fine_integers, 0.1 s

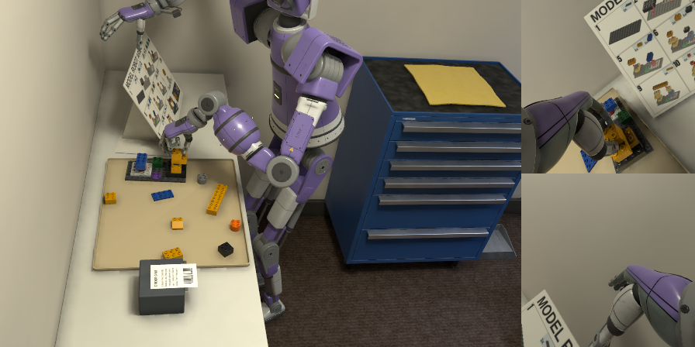R 476 -275 1206, 39 0 -92, 92 0 39, 96, tips 15 -12 123, 21 106 124, 4 106 125, -13 107 122. L 400 13 956, 0 0 -100, -91 43 0, 25, tips 15 -26 124, 23 -66 125, 7 -66 125, -10 -43 56. Base. Camera 905 1318 1990, -42 -66 -62, -88 46 11
47573,-27453,120574,20028,20005,4136,9600,1495,-1206,12306,2112,10567,12423,394,10635,12532,-1255,10671,12162,39963,1276,95595,-16834,26511,23,2547,1471,-2562,12408,2325,-6622,12479,676,-6595,12500,-988,-4317,5561,0,0,0

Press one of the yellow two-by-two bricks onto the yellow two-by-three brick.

47538,-27469,120647,20023,20001,4144,9600,1492,-1200,12307,2112,10562,12425,393,10631,12533,-1256,10666,12164,39960,1283,95501,-16714,26582,9,1122,1587,-3469,12207,2326,-6232,12382,676,-6098,12406,-990,-4320,5552,8,-3,-1
